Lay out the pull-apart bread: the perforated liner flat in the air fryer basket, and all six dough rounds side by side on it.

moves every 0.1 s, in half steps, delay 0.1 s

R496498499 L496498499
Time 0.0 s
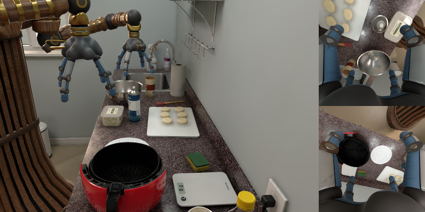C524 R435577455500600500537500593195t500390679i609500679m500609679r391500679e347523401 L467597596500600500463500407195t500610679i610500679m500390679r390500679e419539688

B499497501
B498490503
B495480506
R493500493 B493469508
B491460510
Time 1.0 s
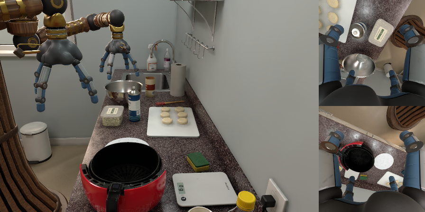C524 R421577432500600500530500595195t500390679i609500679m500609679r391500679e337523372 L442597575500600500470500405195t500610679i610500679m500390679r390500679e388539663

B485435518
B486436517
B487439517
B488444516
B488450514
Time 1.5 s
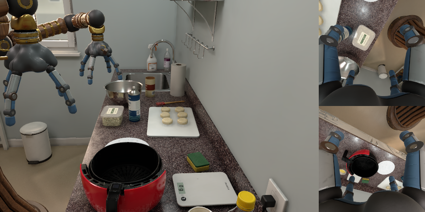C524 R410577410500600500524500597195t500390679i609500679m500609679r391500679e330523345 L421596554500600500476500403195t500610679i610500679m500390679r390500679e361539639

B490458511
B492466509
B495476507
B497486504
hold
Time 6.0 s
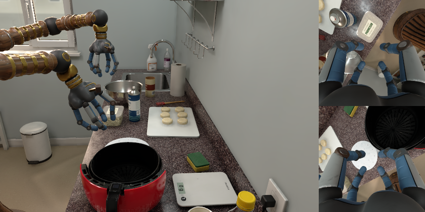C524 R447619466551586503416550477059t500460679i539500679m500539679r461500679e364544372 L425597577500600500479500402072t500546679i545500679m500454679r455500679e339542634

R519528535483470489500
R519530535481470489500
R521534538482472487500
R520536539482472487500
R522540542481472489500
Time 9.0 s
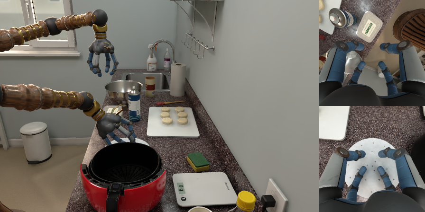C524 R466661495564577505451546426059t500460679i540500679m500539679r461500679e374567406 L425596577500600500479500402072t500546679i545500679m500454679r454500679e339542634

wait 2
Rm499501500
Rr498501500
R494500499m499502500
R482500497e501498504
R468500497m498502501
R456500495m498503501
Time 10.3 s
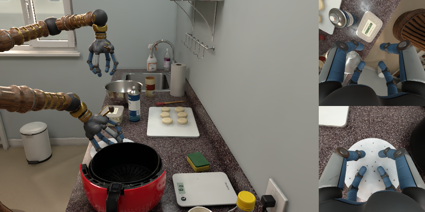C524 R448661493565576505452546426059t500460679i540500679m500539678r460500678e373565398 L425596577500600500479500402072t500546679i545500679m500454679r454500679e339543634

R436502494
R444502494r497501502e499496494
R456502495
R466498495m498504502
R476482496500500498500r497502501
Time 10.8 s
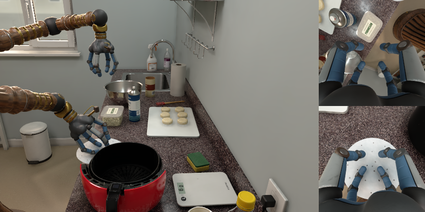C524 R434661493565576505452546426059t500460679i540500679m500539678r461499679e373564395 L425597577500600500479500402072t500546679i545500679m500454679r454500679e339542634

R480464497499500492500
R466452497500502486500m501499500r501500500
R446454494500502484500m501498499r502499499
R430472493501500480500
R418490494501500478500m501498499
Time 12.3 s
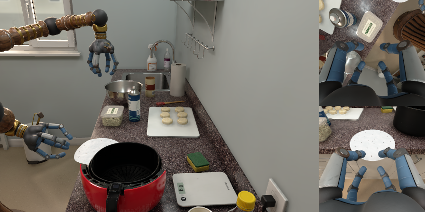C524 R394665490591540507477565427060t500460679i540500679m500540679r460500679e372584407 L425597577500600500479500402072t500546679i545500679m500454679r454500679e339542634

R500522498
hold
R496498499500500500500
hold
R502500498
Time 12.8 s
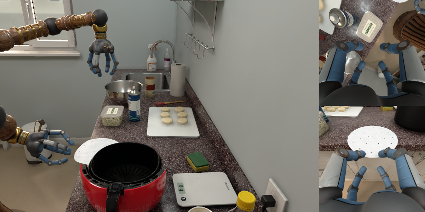C524 R395670490592539507478565427060t500460679i540500679m500540679r460500679e371586408 L425596577500600500479500402072t500546679i545500679m500454679r454500679e339542634

R516498500
R530496501t500504500i496500500m500496500r504500500
R540494502t500505500i494500500m500495500r506500500
R544494503t500505500m500495500
R538494500t500501499i498500499m500498499r502500499
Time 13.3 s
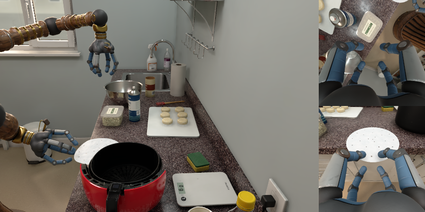C524 R402669491592539506478565427052t500464679i536500679m500536679r464500679e372583407 L425597577500600500479500402072t500546679i545500679m500454679r454500679e339542634

R525496498t500501500i499500500m500498500r502500500
R510498500r501500500
hold
hold
Rt500503500i496500500m500496500r504500500
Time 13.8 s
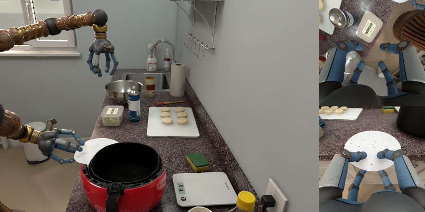C524 R407669491592539507478565427048t500466679i534500679m500534679r466500679e372582406 L425597577500600500479500402072t500546679i545500679m500454679r454500679e339542634

R498498498t500505500i494500500m500495500r505500500
Rt500505500m500494500r505500500
Rt500505500i494500500m500494500r506500500
Rt500505500i494500500m500494500r506500500
Rt500505500i494500500m500494500r506500500
Rt500505500i494500500m500494500r506500500
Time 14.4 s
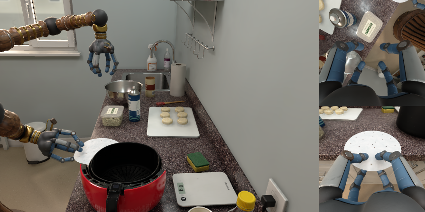C524 R407669491592539507478565427032t500474679i526500679m500526679r474500679e372582406 L425597577500600500479500402072t500546679i545500679m500454679r454500679e339542634

Rt500505500i494500500m500494500r506500500
Rt500505500i494500500m500494500r506500500
Rt500505500i493500499m500494499r506500499
Rt500505500i493500499m500493499r506500499
Rt500505500i494500500m500494500r506500500
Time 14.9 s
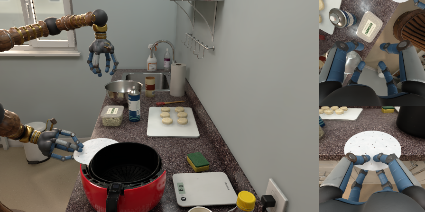C524 R407669491592539507478565427016t500482679i517500679m500517679r483500679e372582406 L425597577500600500479500402072t500546679i545500679m500454679r454500679e339542634

Rt500505500i495500500m500495500r505500500
Rt500505500i494500500m500494500r505500500
Rt500506499i493500499m500493499r506500499
Rt500506499i492500500m500492499r507500499
Rt500507499i490501500m501490500r509499500
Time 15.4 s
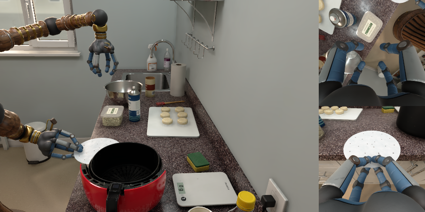C524 R407669491592539507478565427005t500488680i512499681m499512681r487501681e372582406 L425597577500600500479500402072t500546679i545500679m500454679r454500679e339542634

Rt500507499i490501499m501490499r507499500
Rt500509499r504499497
Rt500510498r507499496
Rt500507496i490501495m501489495r511499496
hold
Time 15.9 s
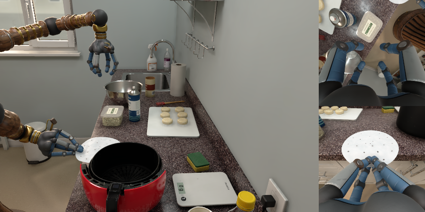C524 R407669491592539507478565427002t500490683i511500684m499511684r486501683e372582406 L425597577500600500479500402072t500546679i545500679m500454679r454500679e339542634

Rr512498496
hold
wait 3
R496498497
R494496497
hold
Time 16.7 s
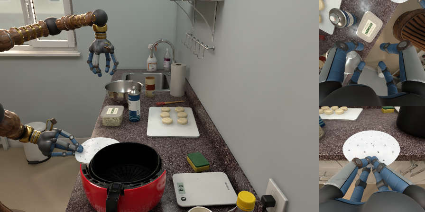C524 R407669491592539507478565427003t500489682i510500683m498511684r487501685e372582406 L425597577500600500479500402072t500546679i545500679m500454679r454500679e339542634

hold
R498496498
R500484498499500504500
R502466498500500510500
R506448501500500514500
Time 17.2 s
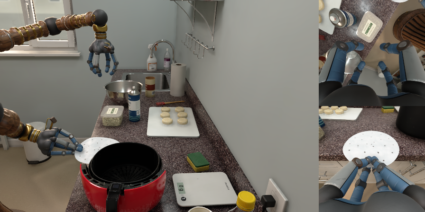C524 R407665490590542507475564427003t500489682i510500683m498511684r487500685e372578404 L425597577500600500479500402072t500546679i545500679m500454679r454500679e339542634

R508438499499500518500
R512424500499500522500
R514410500498500526500
R518402499498502528500
R520398499498502528500e493402469
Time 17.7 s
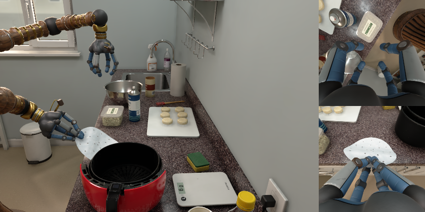C524 R411645490579561505462556427003t500489682i510500683m498511684r487500685e373558394 L425597577500600500479500402072t500546679i545500679m500454679r454500679e339542634

R522396501498500524500
R522396501499500518500
R524398502500500514500
R526398500500500512500
R526398500500500510500
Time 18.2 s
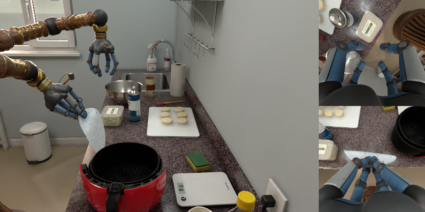C524 R417617491568574505453548426003t500489682i510499683m498511684r487500685e369536388 L425597577500600500479500402072t500546679i545500679m500454679r454500679e339542634

R528400500500500510500
R531402497499500510500r512500495
R534404489499500510500
R538408475499500510500e482460485
R544416462500502510500e481462481
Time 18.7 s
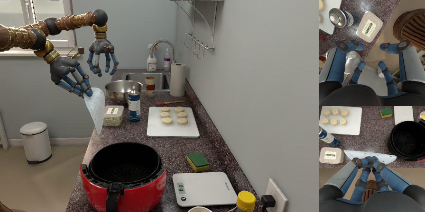C524 R427592489560580504448542425003t500488682i510499683m498511684r487500685e364523384 L425597577500600500479500402072t500546679i545500679m500454679r454500679e339542634

R548430449501508508500
R550446435499514504500e495508477
R552464423500518500500e502534472
R553480417500520500500
R550490412500520500500
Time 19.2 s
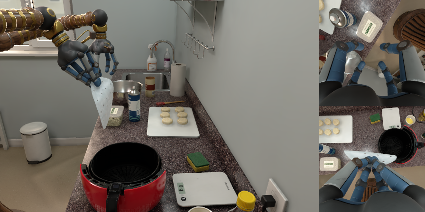C524 R441579471556583497437540433003t500489682i510499683m498511684r487500685e361523376 L425597577500600500479500402072t500546679i545500679m500454679r454500679e339542634

R548496410498520498500
R546498412498520498500
R546498412500520498500e493504481
R545500414500520498500e494504485
R545498418498518498500e496506487
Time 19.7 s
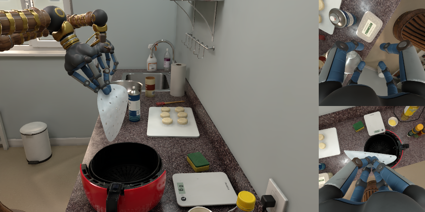C524 R455579447555583486426540446003t500489682i510500683m498511684r487500685e358524369 L425596577500600500479500402072t500546679i545500679m500454679r454500679e339542634

R537498429498516498500e497506491
R532498438500514498500
R524498451500510498500
R518498462498508498500
R507498479
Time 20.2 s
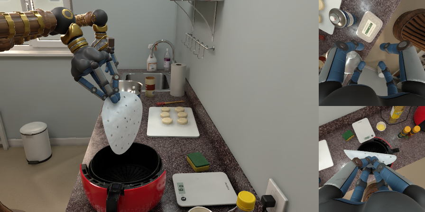C524 R463579431553582480421540454003t500489682i510500683m498511684r487500685e357525366 L425596577500600500479500402072t500546679i545500679m500454679r454500679e339542634

hold
hold
hold
hold
hold
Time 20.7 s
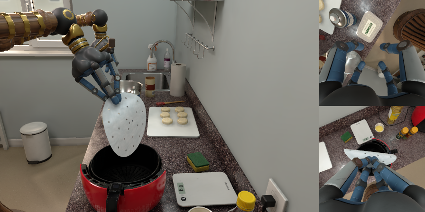C524 R464579431554582479421541455003t500489682i510500683m498511684r487500685e357525366 L425597577500600500479500402072t500546679i545500679m500454679r454500679e339542634

hold
hold
hold
hold
hold
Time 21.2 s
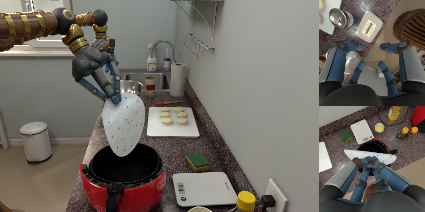C524 R464579431554582479421541455003t500489682i510500683m498511684r487500685e357525366 L425597577500600500479500402072t500546679i545500679m500454679r454500679e339542634

hold
R498520498
R500546498502500502500
R500562500e514536504
R500568498e512532504
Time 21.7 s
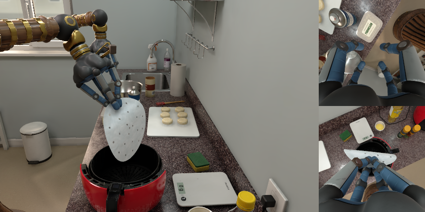C524 R464587431553583480420540455003t500489682i510500683m498511684r487500685e358530366 L425596577500600500479500402072t500546679i545500679m500454679r454500679e339542634

R500574498500500500500
R500576500502500502500
R500576500502500502500
R500578500502500502500
R498578498501500504500e511542508
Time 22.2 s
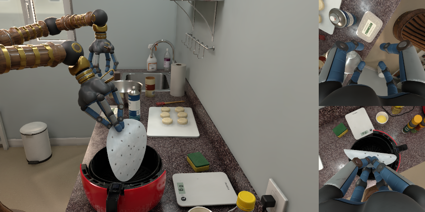C524 R465609431551584480419539455003t500489682i510500683m498511684r487500685e361541366 L425596577500600500479500402072t500546679i545500679m500454679r454500679e339542634

R498576498503500507500
R496574499505500509500
R496574499504500511500
R501570496505500509500
R507562495505500507500
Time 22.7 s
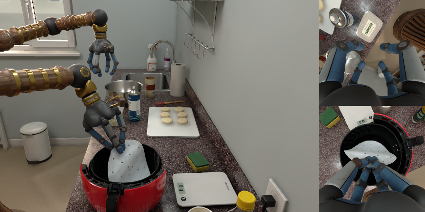C524 R465630431544588483416533457003t500489682i510500683m498511684r487500685e363553367 L425597577500600500479500402072t500546679i545500679m500454679r454500679e339542634

R511550492503500507500e509532518
R513540492501500504500e511524520
R513530492502500502500e509518518
R511522494502500502500e506520515
R507506495t500504497i494500498m502493497r508500497
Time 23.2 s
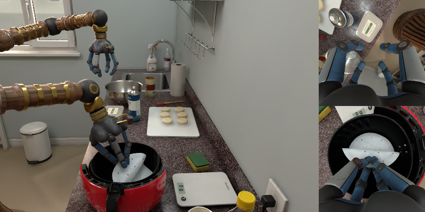C524 R469641429540591484415530457003t500489682i510500683m498511684r487500685e365559371 L425597577500600500479500402072t500546679i545500679m500454679r454500679e339543634

Rt500498497i502500498m502501497r501500496
Rt500493497i507500495m502507495r495500494
Rt500492498i512501497m502510495r491500495
Rt500493499i514501497m501510495r490500495
Rt500498500i507501498m500506499r495500499
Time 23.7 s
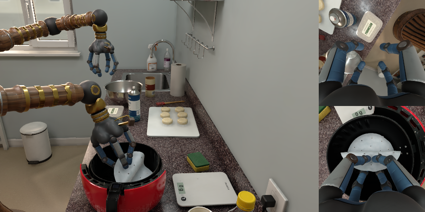C524 R470641429540591485415530457018t500480679i520500680m500518678r481500679e365559371 L425596577500600500479500402072t500546679i545500679m500454679r454500679e339542634

Ri500500499m500501500r499500500
R496496497t500497500i501500500m500503501r497500501
R494484499t500491500i508500501m500508501r491500501
R494472501t500488500i511500500m500512500r488500500
R492460501498500498500
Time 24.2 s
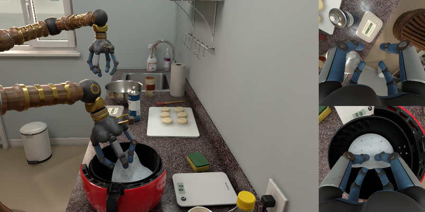C524 R469638430540590485415530457035t500472679i527500679m500527679r473500679e365558370 L425597577500600500479500402072t500546679i545500679m500454679r454500679e339542634

R490456500499500496500
R490456502499500496500
R492462501
R494478499
R496494497500500500500
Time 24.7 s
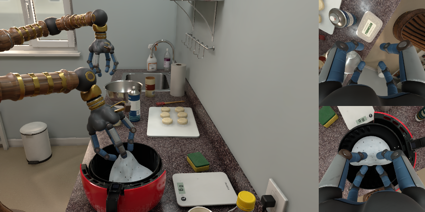C524 R468628430542589484416532457045t500468679i532500679m500532678r468500679e364553368 L425596577500600500479500402072t500546679i545500679m500454679r454500679e339542634

hold
hold
hold
hold
hold
